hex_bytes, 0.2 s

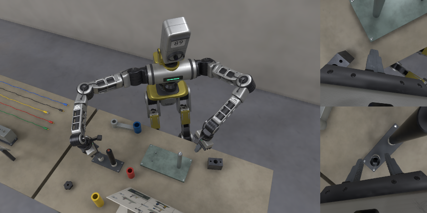R -380 1264 656, 29 94 17, 52 0 -85, 57. L 190 1273 664, -30 94 -16, -46 1 89, 0. Base. Camera 1367, -2 79 61, 100 2 0

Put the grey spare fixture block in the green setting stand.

8008008008008008007C57F07C27B97EA7FF851FFF800800800
